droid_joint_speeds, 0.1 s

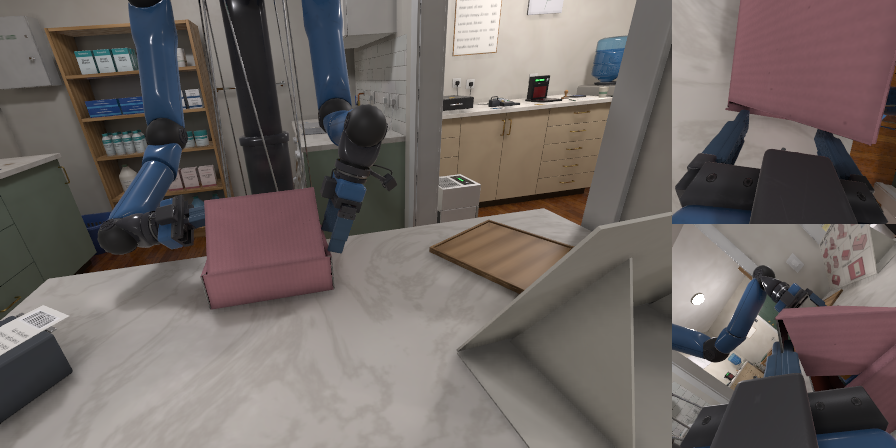R joints 12 9 58 96 -98 -72, 468 -76 141, 12 98 16, 78 1 -63, 2. L joints 1 14 85 21 -99 -87, 524 140 81, 1 -35 -94, -100 0 0, 88. Torso joints 831. Base. Camera 1132 72 378, -91 12 -41, 16 98 -8

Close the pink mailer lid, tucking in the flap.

[0.07, -0.49, 1.00, -0.16, 0.28, 1.85, 1.00, 0.00, -0.01, 0.02, 0.00, -0.01, 0.00, 0.06, 0.000, 0.000, 0.000, 0.00]
